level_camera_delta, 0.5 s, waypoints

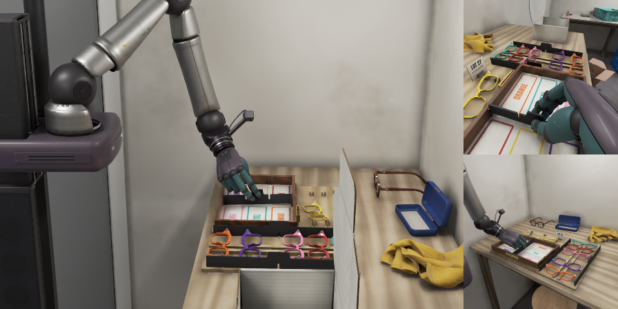R 55 680 1769, 55 82 -15, -10 -11 -99, 2, tips 15 38 124, 23 55 125, 5 55 126, -10 43 56, -22 42 50. Base. Camera 731, 0 31 95, 100 1 0

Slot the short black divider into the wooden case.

R505454412501501499512t500494500i500506500m501506500r500498507l501498505 B500500500
